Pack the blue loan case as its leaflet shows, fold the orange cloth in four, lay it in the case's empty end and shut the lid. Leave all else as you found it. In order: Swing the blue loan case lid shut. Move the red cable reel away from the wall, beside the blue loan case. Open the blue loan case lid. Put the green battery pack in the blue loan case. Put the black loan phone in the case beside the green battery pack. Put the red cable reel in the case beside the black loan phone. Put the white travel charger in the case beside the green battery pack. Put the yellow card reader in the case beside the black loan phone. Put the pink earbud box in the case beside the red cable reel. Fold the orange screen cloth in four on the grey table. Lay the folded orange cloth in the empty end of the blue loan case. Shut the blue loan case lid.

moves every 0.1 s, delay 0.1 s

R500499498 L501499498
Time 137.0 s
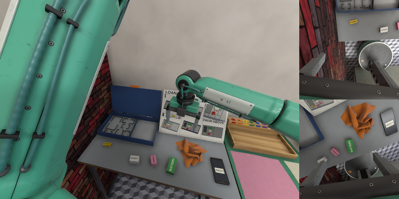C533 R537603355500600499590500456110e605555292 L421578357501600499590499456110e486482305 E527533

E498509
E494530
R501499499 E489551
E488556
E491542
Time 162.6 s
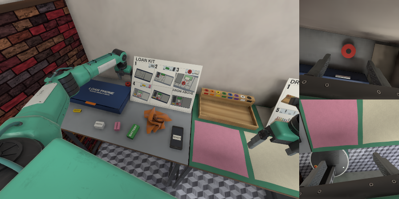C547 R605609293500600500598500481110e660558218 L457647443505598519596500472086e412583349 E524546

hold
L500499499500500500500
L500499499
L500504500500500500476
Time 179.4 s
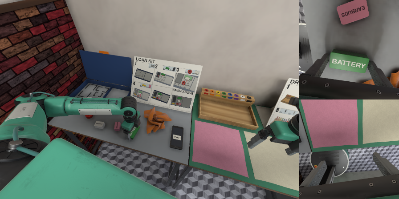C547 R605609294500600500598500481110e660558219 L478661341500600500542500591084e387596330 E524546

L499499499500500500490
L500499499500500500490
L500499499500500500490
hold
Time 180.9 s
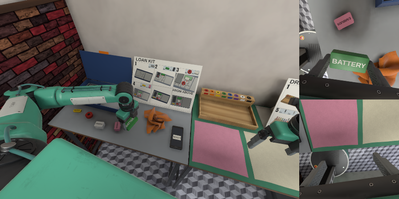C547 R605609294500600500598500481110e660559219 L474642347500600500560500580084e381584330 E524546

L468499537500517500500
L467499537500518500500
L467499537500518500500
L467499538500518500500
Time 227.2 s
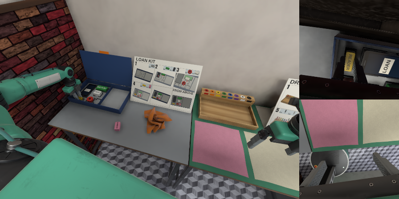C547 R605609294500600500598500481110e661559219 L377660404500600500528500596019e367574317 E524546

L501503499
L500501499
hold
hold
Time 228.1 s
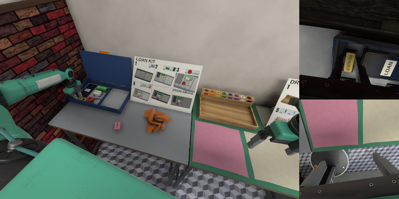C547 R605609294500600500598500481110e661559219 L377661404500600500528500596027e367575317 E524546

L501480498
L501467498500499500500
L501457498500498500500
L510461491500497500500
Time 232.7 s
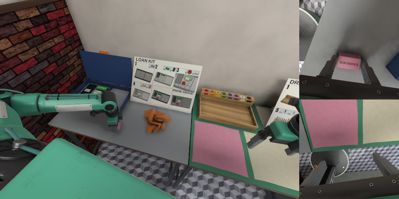C547 R605610294500600500598500481110e661559219 L454662349500600500495500600049e370582319 E524546

L499499500500500500490
L500499499500500500490
L500499499501500500490
hold
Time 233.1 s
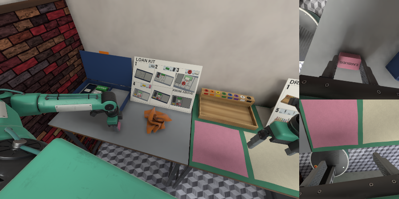C547 R605610294500600500598500481110e661559219 L454662349500600500495500600049e370582319 E524546

hold
hold
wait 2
L500487499
L500474499
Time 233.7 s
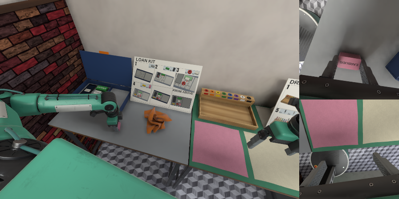C547 R605610294500600500598500481110e661559219 L454660349500600501495500600049e370581319 E524546

L500461499500501500500
L498456502500503500500
L487464513499505500500
L475478526499507500500
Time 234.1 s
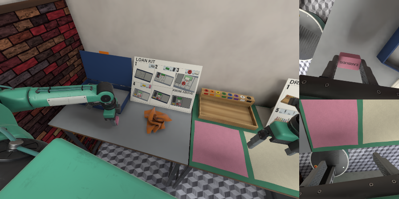C547 R605610294500600500598500481110e661559219 L452644351500600500499500600049e367575317 E524546

L468490535500507500500
L465497538500507500500
L464499538500507500500
L465499538501507500500
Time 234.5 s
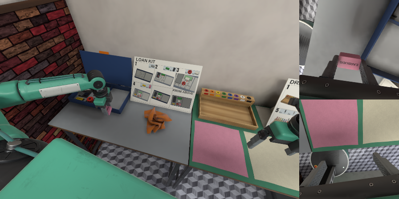C547 R605610294500600500598500481110e661559219 L440642365500600499508501600049e364571314 E524546

L465499538501507500500
L465499537500507500500
L465499538501507500500
L465501537501507500500
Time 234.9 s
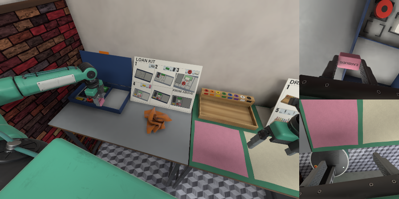C547 R605610294500600500598500481110e661559219 L423642384501600500520500598049e364569314 E524546

L466506536501507501500e507505509
L469514533500506501500e510508512
L479524523500504500500
L490532511
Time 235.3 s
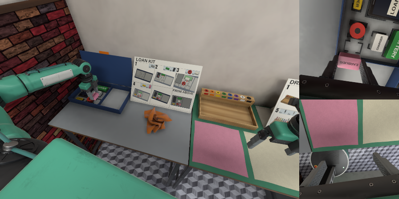C547 R605610294500600500598500481110e661559219 L410648397501600499528501596049e367573318 E524546

L497529503
L500520500501500501500
L501509499
hold
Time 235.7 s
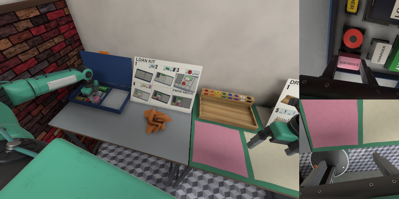C547 R605610294500600500598500481110e661559219 L409658399500600500528500596049e369576319 E524546

L500499498
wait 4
L501498498
hold
hold
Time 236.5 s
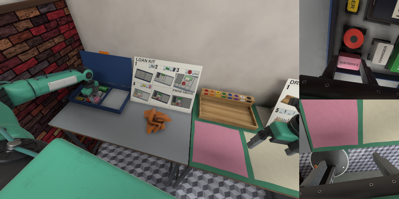C547 R605610294500600500598500481110e661559219 L409658398500600500528500596049e369576319 E524546

hold
L500499500
L501500500
L501502499
L500504499
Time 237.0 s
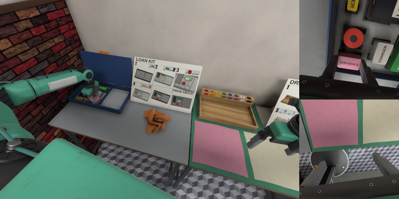C547 R605610294500600500598500481110e661559219 L410658399500600500528500596049e369577319 E524546

L500504499
L500503499
hold
hold
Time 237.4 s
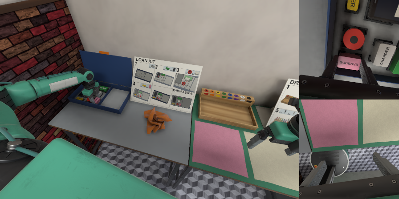C547 R605610294500600500598500481110e661559219 L409660399500600500528500596049e369577319 E524546

L501499499
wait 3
R500500499500500500460 L500499499500500500510
R500500499500500500460 L500499499500500500508
R500499499500500500460
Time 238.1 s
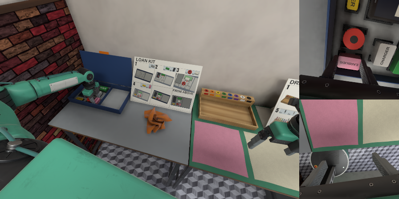C547 R605610294500600500598500481085e661559219 L410660399500600500528500596058e369577319 E524546

R501499499500500500472
hold
hold
R498501500 L500492499
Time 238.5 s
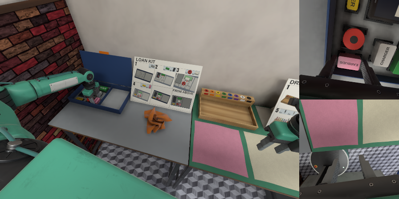C547 R605610294500600500598500481046e661559219 L410660399500600500528500596057e369577319 E524546

R494502504 L500480499
R490504509 L500470499500503500500
R487506512 L500467499500509500500
R484507515 L503471498500514500500
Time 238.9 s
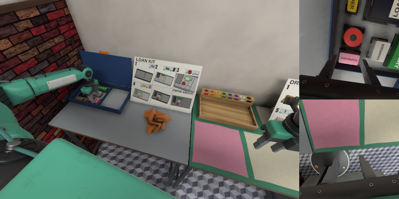C547 R603611296500600500598500481046e660559223 L409653399500600500530500595057e368575319 E524546

R482507517 L508478497500517500500
R481508518 L514486495500518500500
R481509519 L519492494500519500500
R480509520 L523496493500519500500
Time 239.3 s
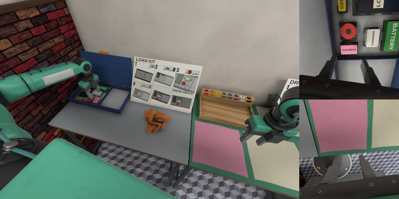C547 R594615304500600500598500481046e657562238 L414644397500600500554500584057e368573318 E524546

R480509519501501500500 L525497493500518500500
R480509519 L525498493500518499500
R480509519e487504529 L525498492500519499500
R480509519500500500500e486504529 L525497492500519500500
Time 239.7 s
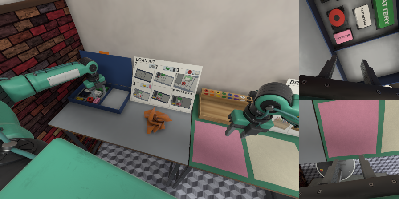C547 R586619312500600500598500480046e653564247 L423643395500600500573500568057e369574320 E524546

R480509519e485503529 L526497492500519500500
R480509520e485506527 L526498493500518500500e509505510
R480508520e484507526 L525497493500518500500
R480509519e483507525 L525496492500518500500
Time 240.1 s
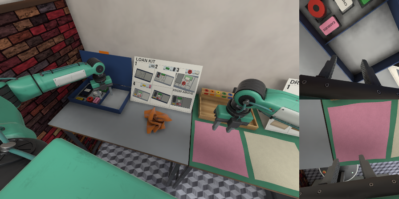C547 R578623321500600500598500480046e647565259 L434642392500600500589500546057e372576323 E524546

R480509519e483506524 L525498491500519500500
R480509519 L525497493501519500500
R480509519 L526497493500518500500
R480509519 L525497493500518500500
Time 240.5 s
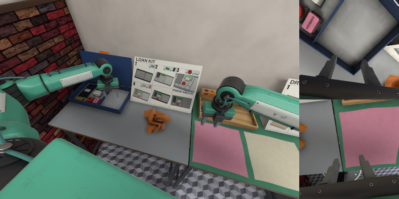C547 R569627330500600500598500480046e640568270 L444642390500600500598500519057e376578327 E524546

R480509520501501500500 L525498492500519500500
R480508520 L525497492500519500500
R480508519 L526497492500518500500
R481509519 L525497492500518500500
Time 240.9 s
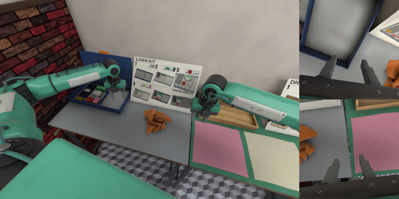C547 R559632340500600500598500479046e629571281 L456641386500600500599500488057e382581332 E524546

R481509519 L526498492500519500500
R480509519 L526498492500519500500
R479509519 L525498493500518500500
R480510519 L523497494500518499500
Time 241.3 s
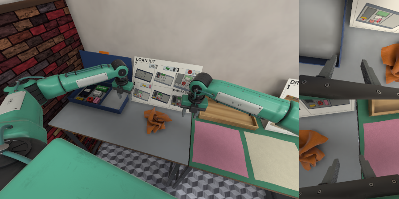C547 R550636348500600500598500479046e619574288 L467641384500600500592500462057e389584336 E524546

R480511518 L520498494500519499500
R481512517 L517499495500518500500
R482513515 L516500495500517500500e512500508
R484513512 L522504495500513500500
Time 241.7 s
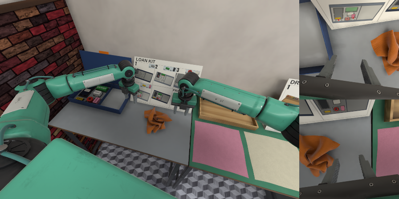C547 R542641357500600500598500479046e609576294 L475641382500600500579500438057e394584339 E524546

R486511510 L534511496500507500500
R489509508 L538515496
R492507506 L531515498
R494505503 L519511499
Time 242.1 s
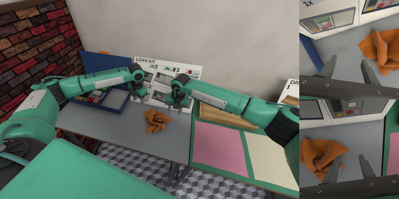C547 R536646361500600500598500479046e603578297 L487645381500600499572500431057e402588343 E524546

L508504499
R499499499
hold
L500499499
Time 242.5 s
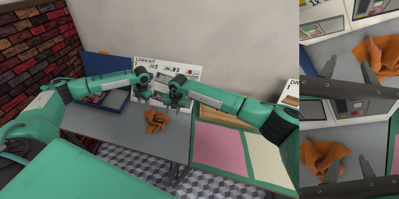C547 R535648362500600500598500479046e601579297 L492648381500600500573500431057e406590344 E524546

hold
hold
R502499498
hold
R502499498
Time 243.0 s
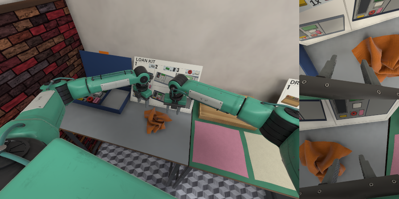C547 R535648362500600500598500479046e601579297 L491648381500600500573500431057e406590344 E524546

hold
hold
R501509496500503500500 L503509498501501500489
R503521494500506500500 L505521497501502500500
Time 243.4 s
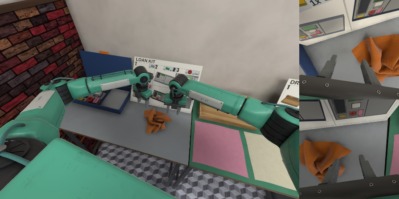C547 R535649361500600500598500478046e602580297 L492650381500600500572500431055e407591344 E524546

R504530494500506500500 L506530496500502500500
R504531495500505500500 L505530497500502500500
R502526496500503500500 L503525498
R500517498 L501517499
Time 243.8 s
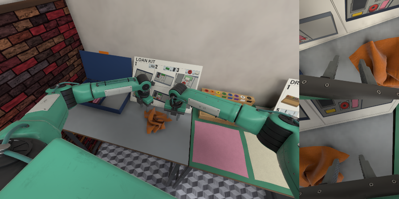C547 R536662359500600500596500471046e601586295 L493662380500600500570500429046e409596342 E524546

R500508499 L500509498
hold
hold
L500501499
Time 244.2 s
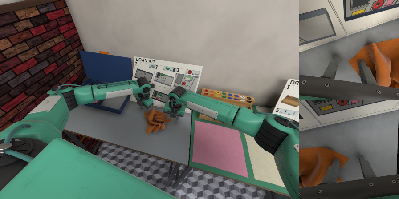C547 R536664360500600500596500471046e601588295 L494664380501600500570500429046e409597342 E524546

hold
R500501499
R500503499
hold
hold
